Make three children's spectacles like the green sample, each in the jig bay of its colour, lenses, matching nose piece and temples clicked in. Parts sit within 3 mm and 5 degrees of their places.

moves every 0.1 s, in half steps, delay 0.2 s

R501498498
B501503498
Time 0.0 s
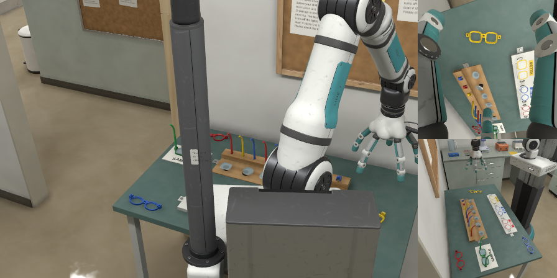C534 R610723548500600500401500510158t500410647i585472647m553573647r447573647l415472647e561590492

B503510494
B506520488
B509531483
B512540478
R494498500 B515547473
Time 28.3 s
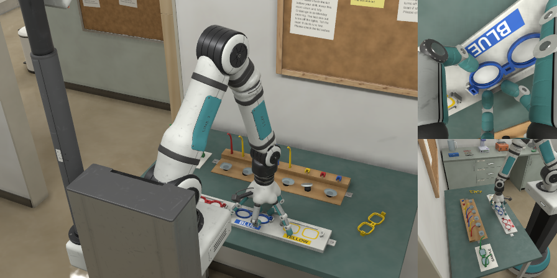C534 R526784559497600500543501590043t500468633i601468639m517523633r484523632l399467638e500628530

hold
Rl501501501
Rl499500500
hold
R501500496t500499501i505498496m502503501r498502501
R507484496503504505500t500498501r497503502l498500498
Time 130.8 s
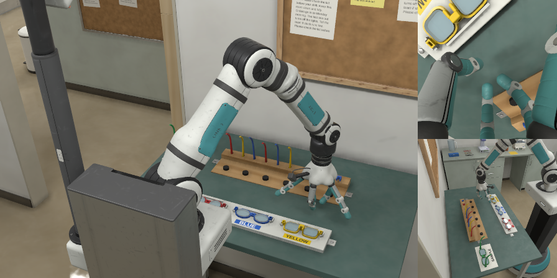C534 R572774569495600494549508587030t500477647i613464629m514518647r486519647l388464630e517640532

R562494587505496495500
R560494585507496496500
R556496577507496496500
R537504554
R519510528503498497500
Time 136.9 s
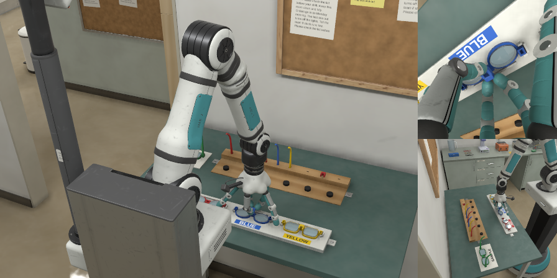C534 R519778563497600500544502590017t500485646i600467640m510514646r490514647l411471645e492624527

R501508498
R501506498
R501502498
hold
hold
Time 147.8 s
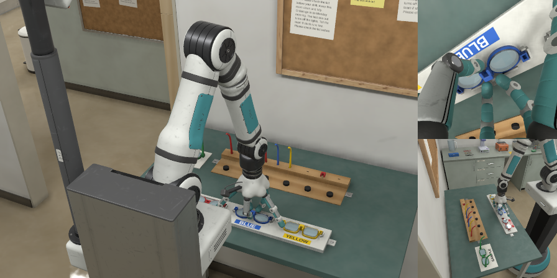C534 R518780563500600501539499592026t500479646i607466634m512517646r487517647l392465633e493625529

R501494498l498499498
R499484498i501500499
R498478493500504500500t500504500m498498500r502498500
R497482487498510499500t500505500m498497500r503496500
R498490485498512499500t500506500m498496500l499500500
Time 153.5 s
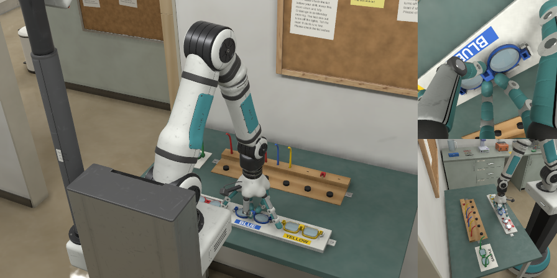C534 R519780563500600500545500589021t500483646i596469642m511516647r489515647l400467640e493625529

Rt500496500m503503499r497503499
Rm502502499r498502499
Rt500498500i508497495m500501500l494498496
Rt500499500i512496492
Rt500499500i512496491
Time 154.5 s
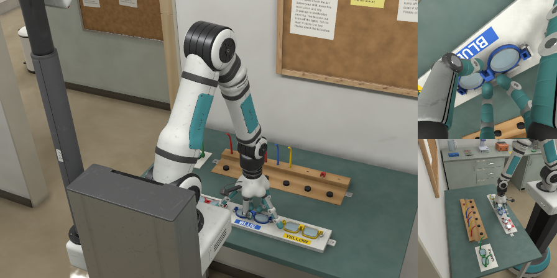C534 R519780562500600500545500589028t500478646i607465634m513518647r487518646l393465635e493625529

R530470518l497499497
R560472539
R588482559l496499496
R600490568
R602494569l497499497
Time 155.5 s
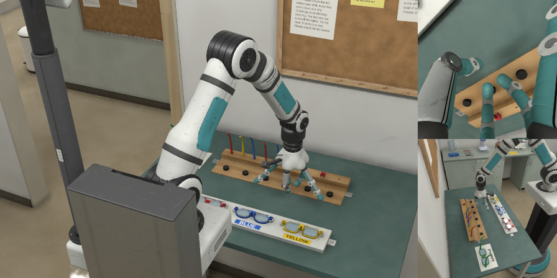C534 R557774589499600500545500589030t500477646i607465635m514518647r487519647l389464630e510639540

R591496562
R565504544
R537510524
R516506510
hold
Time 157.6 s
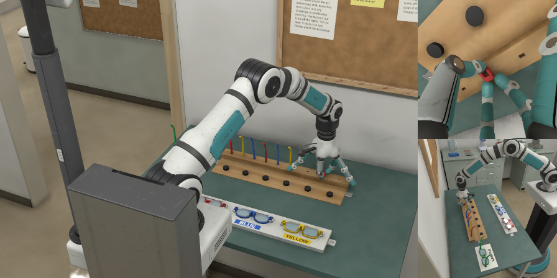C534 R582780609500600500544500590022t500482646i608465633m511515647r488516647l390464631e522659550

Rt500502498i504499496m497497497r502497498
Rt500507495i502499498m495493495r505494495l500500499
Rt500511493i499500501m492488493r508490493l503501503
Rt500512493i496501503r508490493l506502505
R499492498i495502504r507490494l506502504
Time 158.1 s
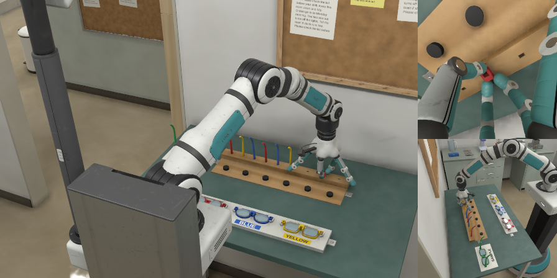C534 R582780609500600500544500590018t500485646i608465634m510514647r490514646l391465633e522659550

R499482496i495502504l505502504
R496476493i494502504l506502504
R495474488r507491495l506502504
R494482490
R497490495i496502503l504501503
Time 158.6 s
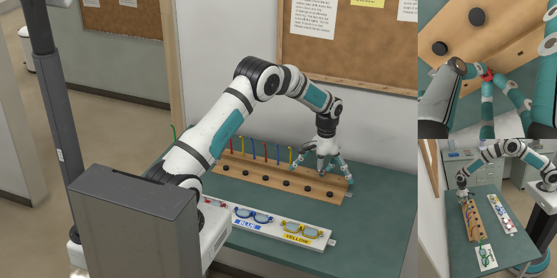C534 R582776607500600500544500590016t500485646i599468640m510513647r490514646l401468640e520656548

Ri495502503l504501502
Rr508491494l502500501
R499500498i499500501l499500499
Ri498500501l501500500
R497496497i499500500
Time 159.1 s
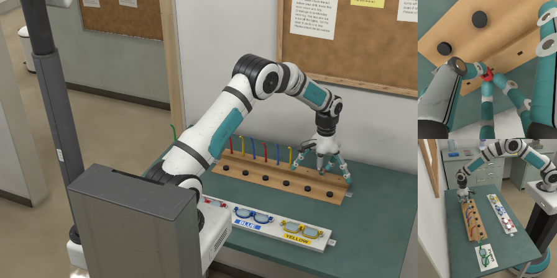C534 R581775607500600500544500590016t500485646i594469643m510513647r490514647l405469643e520655548

R485482494i502499498l503501501
R467464491i501500499l503501502
R440448484i498501501l504501502
R417442478
R403452474
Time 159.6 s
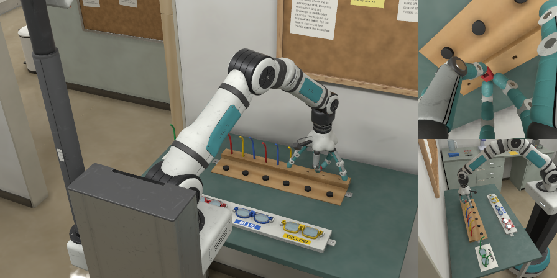C534 R576770605500600500544500590016t500485646i595469643m510513647r490514647l408470644e517651546

R398466472498500499500i497501501
R394482471
R392494469
R390500468
R390500468
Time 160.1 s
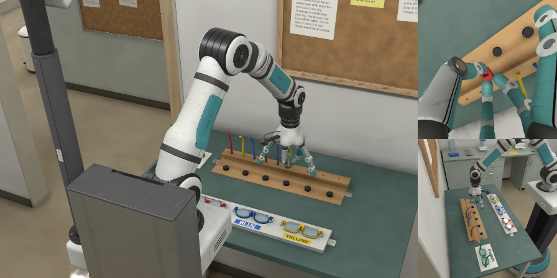C534 R548761598502600500544499590016t500485646i590471645m510513647r490514647l411471645e501633538

R392506469498498499500
R394512471
R394520471
R394526469
R396532470
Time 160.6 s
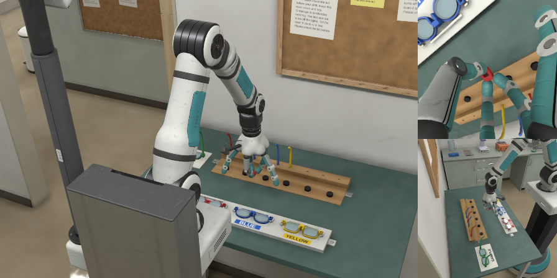C534 R518763590503600499543500590016t500485646i590471645m510513647r490514647l411471645e486624532

R400534471
R402534472
R410532474
R437530481
R466524489
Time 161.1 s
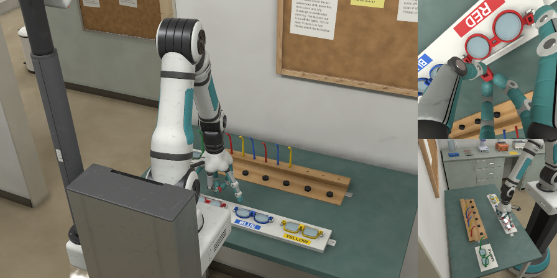C534 R490772583503600499543500590016t500485646i590471645m510513647r490514647l411471645e476622532

R487512494
hold
hold
R501504496500500500500
R501510498
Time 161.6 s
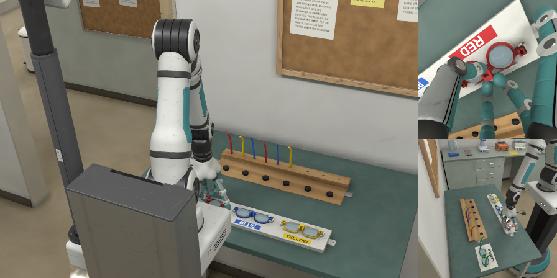C534 R483777581502600499543500590016t500485646i590471645m510513647r490514647l411471645e473623536

R501512498
R501510498
R501508496
R501506498
hold
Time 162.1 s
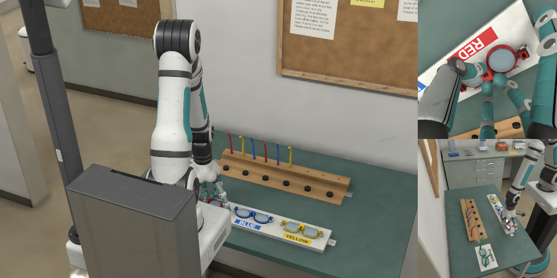C534 R483780581502600499543500590016t500485646i590471645m510513647r490514647l411471645e474625539

hold
hold
Rt500508496m495492495r506493495
Rt500503499m498497499r502498499
Rt500499500m500501500r500501500
Rr500501500
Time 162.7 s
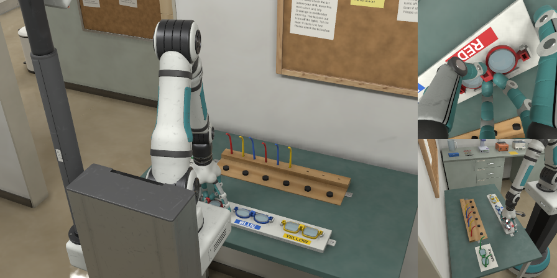C534 R483780581502600499543500590017t500485646i590471645m510513647r490514647l411471645e474625539

Rt500499499m501501499
Rr500501500
Rt500497500m502502500r498502500
Rt500497500r498503499
Ri503499499m502502500r498502499l497499499
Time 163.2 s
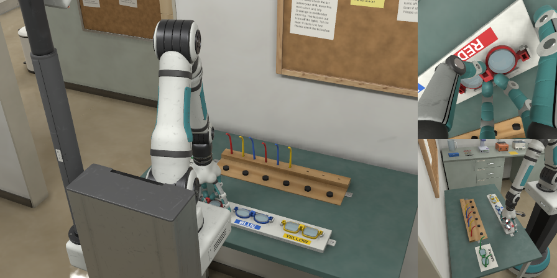C534 R482780581502600499543500590021t500483646i590471645m511515646r489516647l411471645e474625539

Rt500498500i512496493r499501500l487496493
Rt500499501i515495491l484495490
Rt500499501i514495490l485496490
Ri512496491l489497491
Ri509497493l492498493
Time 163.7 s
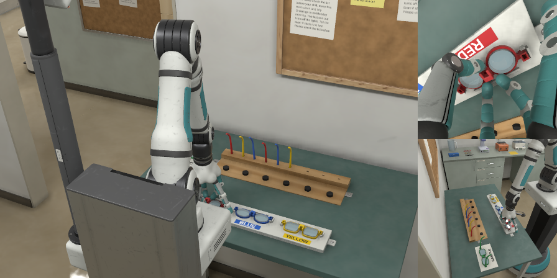C534 R482780581502600499543500590027t500479646i602467638m513517646r487518647l398467638e474625539

Rl495498495
R501496496
R501488496i501500499
R501480496t500502500m499499500r501499500
R499480489501502502500t500505500m497496500r503496500
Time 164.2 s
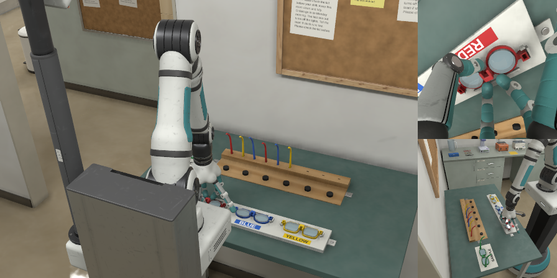C534 R483780581502600499543500590027t500479647i612463630m513517646r487518647l388464630e474625539

R496486484503502505500t500505500l499500500
R497492489t500505500m497496500r503496500
R500498494t500502499m499499499r501498499
R501502498t500506497i500500499m497496497r503495497l503501503
Rt500501500i502499498m500499500r500499500l501500500
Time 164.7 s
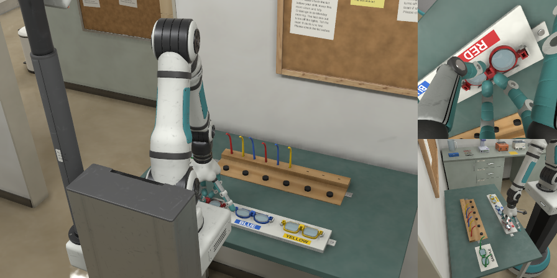C534 R482776579500600500544500590018t500484647i611464631m510514647r490514647l387463629e473623534

R502502499t500504499i501500499m498497499r502497499l501500501
R503504497t500507496i499500501m496495497r504495497l504501503
R501508496t500510494i495502504m494492495r506492495l506502505
R501512498t500495502i504499496m501502502r499502502l498500498
R501514498i505498495
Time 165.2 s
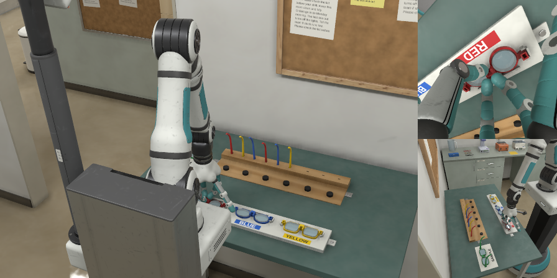C534 R482778579500600500544500590004t500492643i609465633m507509644r493509644l390464632e474623535

R501514496l495498496
R501514496i502499498r498508505
R501512496m503508505r497509506
R501502496m503509506r497511507
R501492496t500497500m505513506r495514507
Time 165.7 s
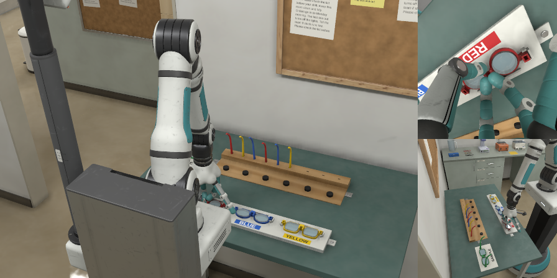C534 R482779579500600501544499590005t500486646i613463629m507506643r493505643l387463629e474624537

R501488498t500494500m508516505r491518506
R502490501t500494500m509516504r490518504
R505496505r492513502
R508500510m501499499r498500499
R505504505m498494498r502493498
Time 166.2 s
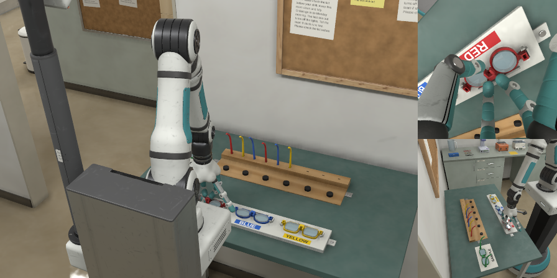C534 R482777579500600500544500590034t500480646i613463629m514522649r486524649l387463629e474623535

R502506501r503492497
R501508498r503495498
R501510498m499498499
R503510497
R501506496
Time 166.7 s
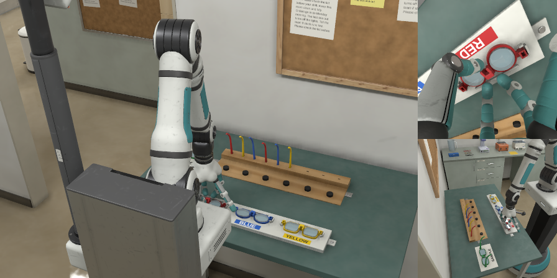C534 R483779580500600500544500590028t500479646i613463629m513518647r487518647l387463629e474625537

R501502498
hold
hold
Rt500501500m499498500r501498500
Rt500504500m497496500r503496500
Rm497496500r503496500
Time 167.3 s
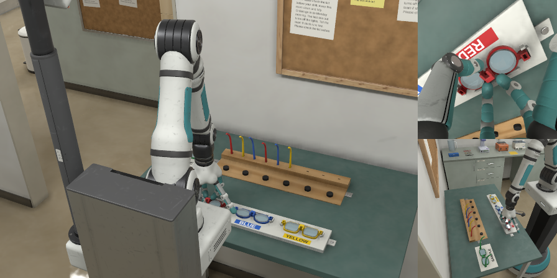C534 R483780580500600500544500590027t500479646i613463629m513517647r487518647l387463629e475625538

Rt500504501m496496500r503495500
Rt500504500m499499499r500500499
Rt500505500r500500499
Rt500503498m497496498r503496498
Rt500507496i496501504m494492496r507492496l502501502
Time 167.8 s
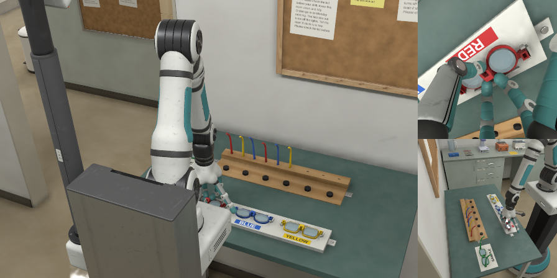C534 R483780580500600500544500590020t500484647i613463629m511515647r488515647l387463629e474625538

Rt500511493i494502505m491488493r509488493l506502505
Rt500512493i494502505m491488493r509489493l507502506
Ri494502505l506502505
Ri494502505m492489493l506502505
Ri494502505l506502505
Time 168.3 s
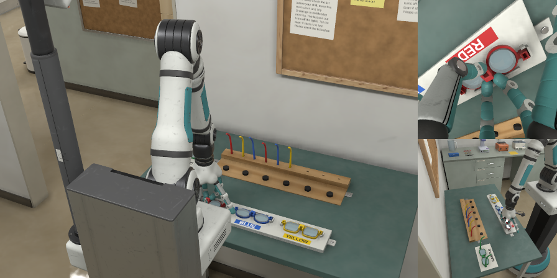C534 R483780580500600500544500590017t500485646i606465635m510514647r490514647l393465635e475625538

Ri494502504l506502504
Ri494502504l505502504
hold
R501494496i495502503l503501502
R501490496l500500499
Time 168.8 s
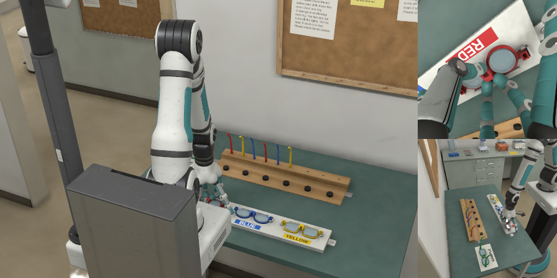C534 R483780580500600500544500590017t500485646i598468641m510514647r490514647l400468640e475625538

hold
Ri497501501l501500501
Ri497501501l506502503
Ri497501501l506502503
Ri497501501l501500501
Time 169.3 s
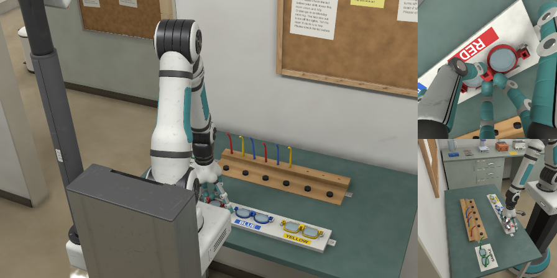C534 R483779580500600500544500590016t500485646i592470644m510514647r490513647l403468642e474625537

R501496498l503501501
Rl502501501
Rr509491494l500500499
Rl501500500
Rl502501501
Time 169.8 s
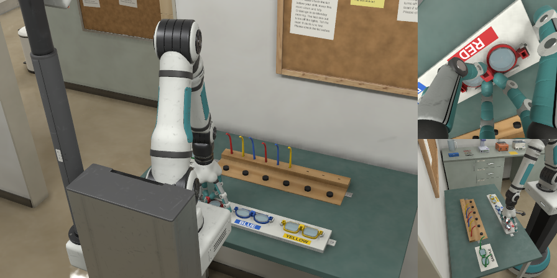C534 R483779580500600500544500590016t500485646i589471645m510514647r490514647l408470644e474624537

hold
R501496496
R501488498
R502484499
R502488499
R501494498
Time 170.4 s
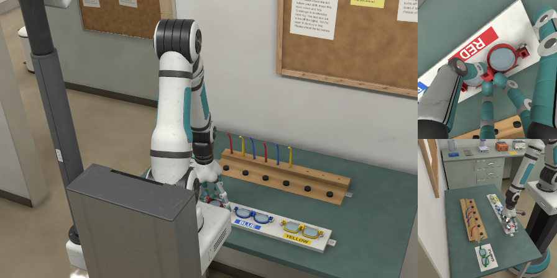C534 R483778580500600500544500590016t500485646i589471645m510513647r490514647l410471645e474624536

hold
hold
R501506498504500501500
R501510496505500503500
R503510497
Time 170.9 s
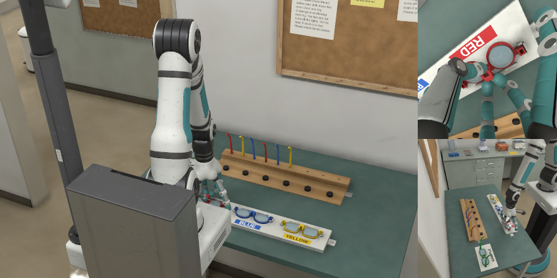C534 R483777580500600500544500590016t500485646i589471645m510513647r490514647l410471645e474623535

R502510499502500501500
R501508498
R499506498
hold
hold
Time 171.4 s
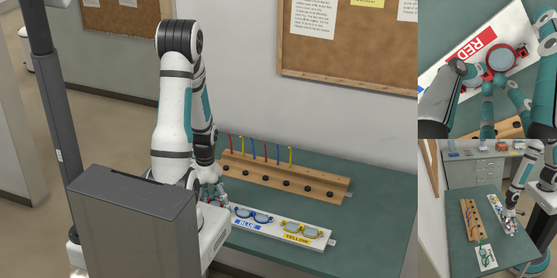C534 R483780581499600503544498590016t500485646i589471645m510513647r490514647l410471645e475625538

hold
Rt500506497m496494497r504495497
Rt500499500m500499500r500499500
Rm500501500r500501500
Rm500501500r500501500
Rt500500499m501501499
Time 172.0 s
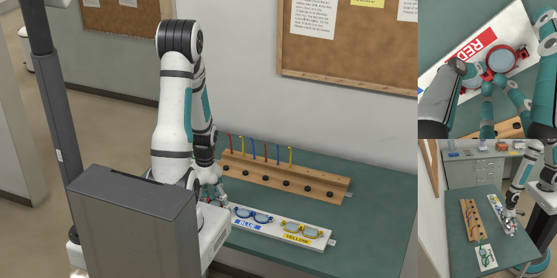C534 R483780581499600503544498590019t500484647i589471645m510514648r489514647l410471645e475625538

Rt500499499i502500499m501501499r500501499l499499499
Rt500496500m503503499r498503499
Rt500496500r498504499
Ri506498497m502502500r499502500l494498497
Ri511496494l486496492
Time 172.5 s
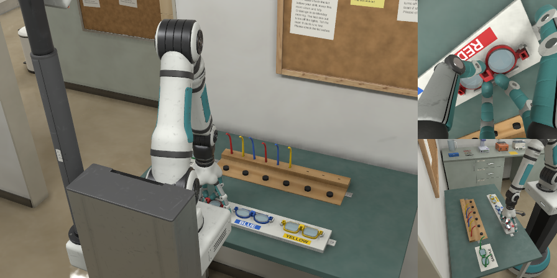C534 R483780581499600503544498590026t500480646i591471644m512517646r487517646l409470644e475625538

Ri513495492l484495490
Ri512496492l487496491
Ri510496492m500499500l491497492
Rt500499501i508497493l494498495
Ri506498495l496499496
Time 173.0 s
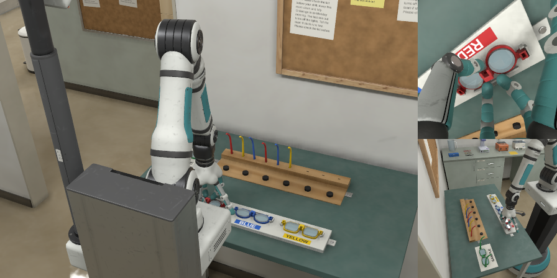C534 R483780581499600503544498590028t500479646i605466635m513518647r487518647l392465634e475625538

R501498496498506499500
R501498496496514499500
R499498496496514499500
R501498498498508499500
Rr500499500
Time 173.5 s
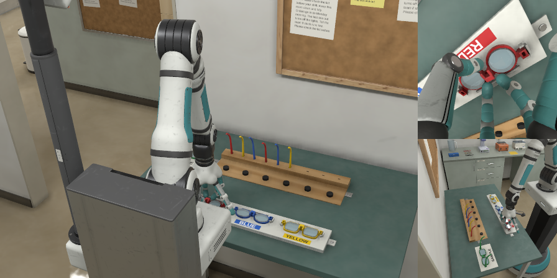C534 R482780580500600500551500586028t500478647i613463629m513517647r487518647l388464629e475625538

hold
Rt500504500m498498500r502497500
Rt500506500m497496500r503495500
Rt500506500m497496500
Rt500506500m497496500r504495500
Rt500506500m500500499r501499499
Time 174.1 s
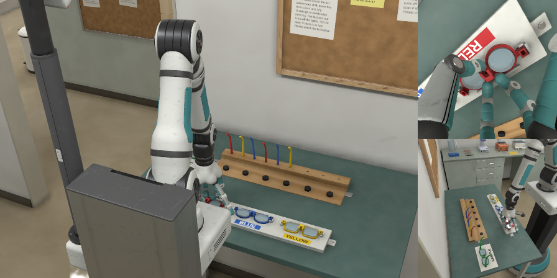C534 R483780580500600500552500586021t500482647i612463629m511515647r489516647l388464629e475625538

Rt500504498m497497498r503496497
Rt500508494i496502504m494493495r506492494l503501503
Rt500512491i494502505m492489493r508488492l506502505
Ri494502505m492489493r508488493
Ri494502505l506502505
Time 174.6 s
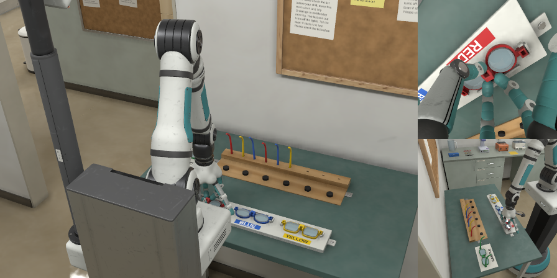C534 R483780580500600500552500586018t500486647i611464631m511515647r490515647l389464630e475625538

Ri494502505l506502505
Ri494502505l506502504
Rt500511494i494502504l506502504
R501498496500496500500i495502504l507502504
R501498496500486500500l507502504
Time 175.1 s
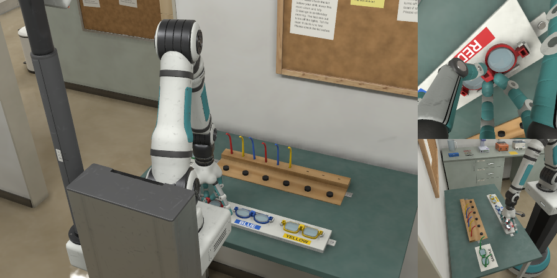C534 R483780580500600500552500586017t500486646i603467638m510514646r490514647l397467637e475625538

R501498496500484500500t500506497i499500500m496495497r504494497l502500501
Rt500501500i502499499m499500500r500500501l496499498
Rt500499500i503499498m500501500r500501500
Rr500500499
R501500498t500499499i504499497m501500499r500500499
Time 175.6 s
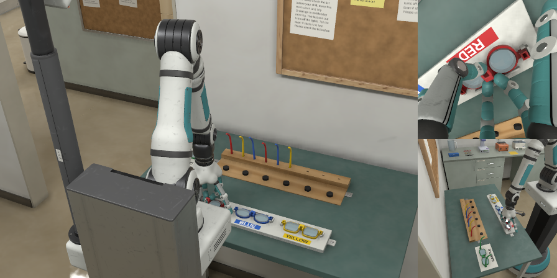C534 R483780580500600500544500590019t500485647i597469642m511515647r489516648l402468640e475625538

Rt500499499i501500499m501501499r499501499
Rt500496499i501500499m502503499r498503499
Rt500497500i501499499r497503500
Rt500497500i502499498m501501500r499501500l497499498
Rt500498501i511496492m500500501l493497494
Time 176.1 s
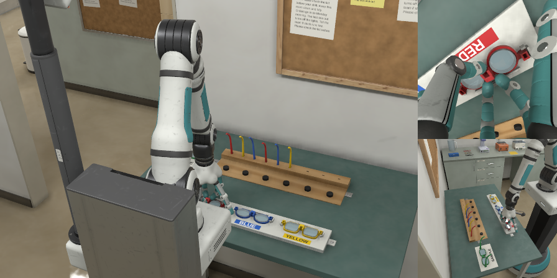C534 R483780580500600500545500590024t500482645i598469642m512517646r488518647l400468639e475625538

Rt500498501i510497493l491497493
Rr500499500l492497493
Ri509497492l494498495
Ri507498493l496499497
hold
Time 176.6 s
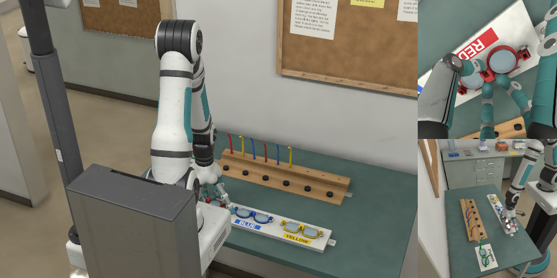C534 R483780580500600500545500590027t500479647i606466635m513518647r487518647l391464632e475625538

R501492498
R501482498
R500478494t500503500i501499499m498497500r502497500
R495484486t500505500m497496500r503496500
R495492488t500505500m497495500r503496500
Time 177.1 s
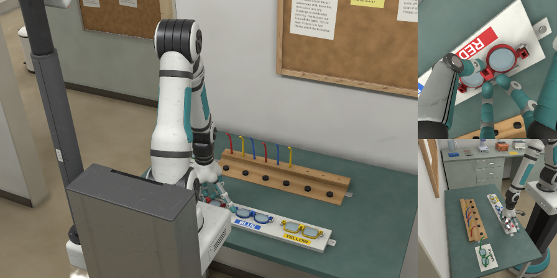C534 R483778580500600500545500590027t500479647i612464629m513518647r487518647l387464629e474623535

Rt500501499m499499499r501499499
R501500496t500504498i500500501m497496498r503496498l501500500
R501502496t500501500m499498500r501498500l500500499
Rt500501499m499499499r501499499l500500499
R501502498t500505497i496502504m497496497r503496497l503501503
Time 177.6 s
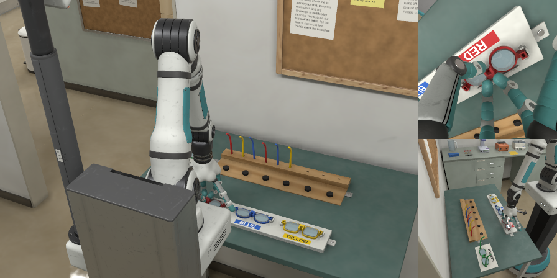C534 R482777579500600500544500590015t500485645i613463629m509513646r491513646l389464630e474623534

R502506499t500511495i494502505m494492495r506492495l503501503
R502510499t500510495i494502505m494492495r506492495l506502505
R501512498i494502505l506502505
R501514496t500492505i505498495m502505504r498505504l496499496
R501514496t500494504i505498496m502505503r499505503l495498496
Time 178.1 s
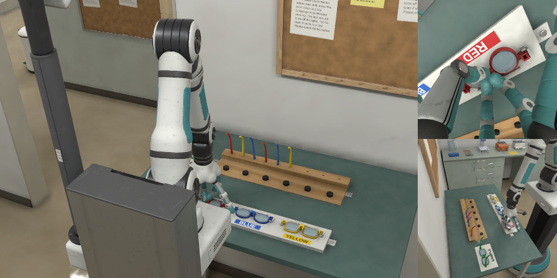C534 R482779579500600500545500590000t500494641i607465634m506506642r494506642l393465633e474624536

Ri501500499l499500500
R499506496t500497502i503499497m503508505r498508505l497499498
R500494494m503509506r497509506
R501488496t500493501m505511506r494514507
R501488498t500492500m506511503r493513504
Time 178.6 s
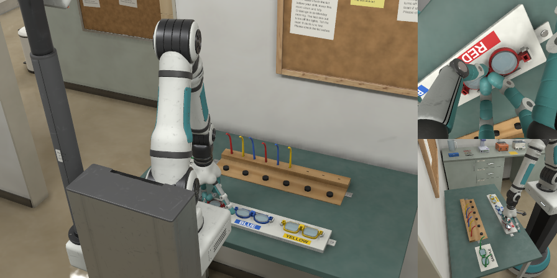C534 R482779579500600500545500590005t500487646i610464631m506506642r494506642l389464631e474624536

R503492503m506509501r493511502
R506496508m503504500r496505500
R506502508m501501500r499500499
R503506503r501497499
R502508499
